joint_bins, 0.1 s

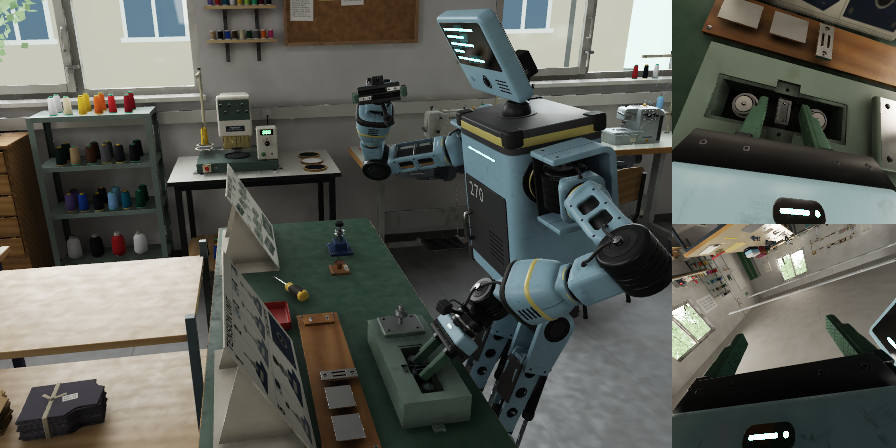R joints 76 33 -24 123 -85 51 13, 367 -47 1433, 20 98 6, -97 19 13, 110. L joints 86 83 -122 133 2 -50 -86, 367 371 911, 70 2 -71, 3 -100 0, 44. Torso joints 512. Base. Camera 701 1368 1619, -14 -93 -34, -99 16 -2

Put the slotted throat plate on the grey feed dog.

128 128 128 128 128 128 128 254 131 130 130 131 134 127 123 102 128 128 128 128
